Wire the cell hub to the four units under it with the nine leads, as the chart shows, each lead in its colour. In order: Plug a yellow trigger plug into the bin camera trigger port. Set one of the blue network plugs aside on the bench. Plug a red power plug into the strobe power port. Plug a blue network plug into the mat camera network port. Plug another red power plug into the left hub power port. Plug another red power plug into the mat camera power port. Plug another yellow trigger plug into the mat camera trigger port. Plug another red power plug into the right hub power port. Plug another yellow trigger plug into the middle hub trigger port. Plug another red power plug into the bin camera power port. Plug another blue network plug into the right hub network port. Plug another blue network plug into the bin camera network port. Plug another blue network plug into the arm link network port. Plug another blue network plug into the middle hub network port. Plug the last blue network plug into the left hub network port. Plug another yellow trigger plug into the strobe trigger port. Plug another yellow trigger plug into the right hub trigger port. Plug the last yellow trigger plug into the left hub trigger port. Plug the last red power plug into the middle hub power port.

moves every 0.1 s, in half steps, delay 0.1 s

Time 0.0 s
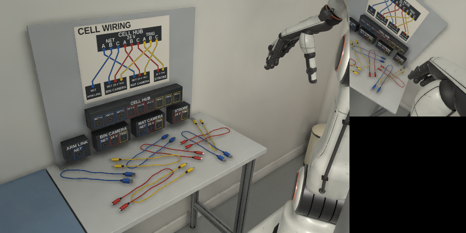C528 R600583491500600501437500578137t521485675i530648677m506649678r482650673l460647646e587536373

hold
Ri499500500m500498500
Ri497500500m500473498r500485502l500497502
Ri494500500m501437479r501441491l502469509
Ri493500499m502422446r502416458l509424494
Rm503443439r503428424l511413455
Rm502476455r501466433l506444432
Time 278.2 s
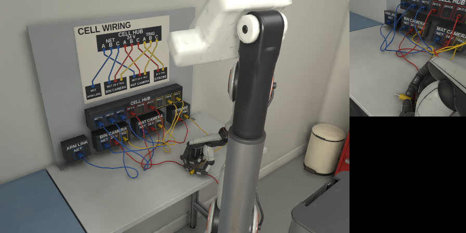C528 R524692492476591465418500558000t524551654i526579656m509561598r486557588l470557579e551569424

R500476500m500500496r500501496l500501497
R500466500t501504499i501495498m500500496r500501496l500501497
R499458498t501503499i501496498m500500496r499501496l500501497
R499454498m500501496r499501496l500501497
R500468500
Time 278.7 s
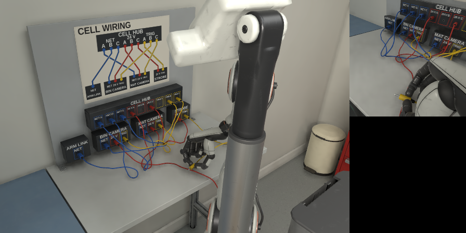C528 R524683492476591466418500558000t524551654i526579657m509562592r486558582l470558574e550567418

R500488500t501505498m500502498r500502498l500501498
Rt501506498i501494497
Rt501504499i501496498m500501499r500502499
hold
hold
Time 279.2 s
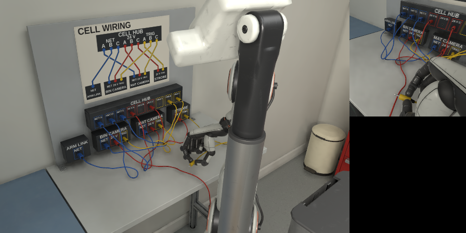C528 R524682492476591465418500558000t524551654i526579657m509564590r486560580l469560573e550566417

Ri500496498
R500500500
hold
hold
hold
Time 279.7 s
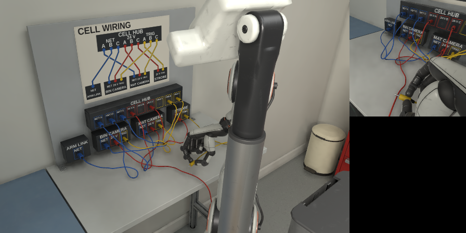C528 R524682492475590465418500558000t524551655i526579657m509564590r486560580l469560573e550566418

hold
hold
hold
hold
hold
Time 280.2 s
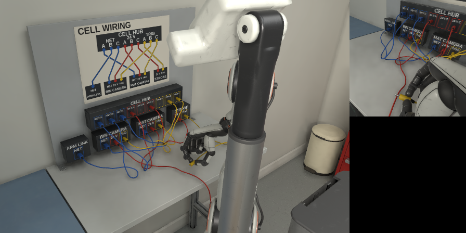C528 R524682492475590465418500558000t524551655i526579657m509564590r486560580l469560573e550566418

R498472496484512486500
R497446495469526471500t501507497i501493497m500500502r499500501l501499501
R498438496466534464500t502511495i502490495
R498448501466536466500t502514493i503486492m500500501r500501500
R499468512473540465500t502516492i503485491m500500499r500501499
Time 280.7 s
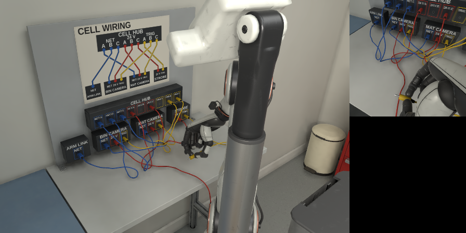C528 R524671491485584448437532571000t524552654i526579657m509564591r485560581l469559573e546564411

R499486521479542464500t503518491i503483489l500501499
R497496529487544466500t504520490i504481488r500501498
R496498536493546465500t504522489i504479487m500500499
R492498542500548466500t504522488
R492498549507550470500t505523488i504478487
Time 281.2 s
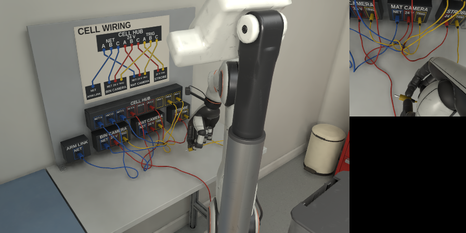C528 R523669499487582444486554583000t523553654i526578656m509564589r486561579l469560572e543564410

R487498558516552474500
R482498566522552477500
R478494570527550482500
R475490574529550487500
R470480572533548494500
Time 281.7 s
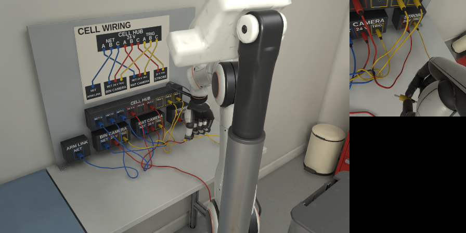C528 R518668518480593468537537585000t523553654i526578657m509563589r486561579l469560572e540565411

R462470576540548500500
R454454573543544505500
R450440569542540512500
R444428567542536517500
R444430562540532517500
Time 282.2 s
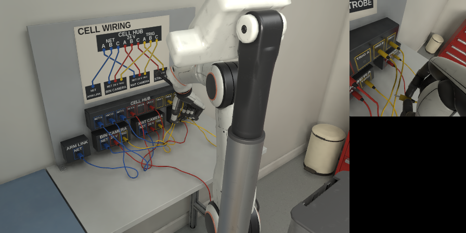C528 R507657538470595508566514574000t523553654i526578657m509563589r486561579l469560572e537564410

R446458557530522514500
R454492551517512507500
R466514540508506503500
R478516527
R489510513
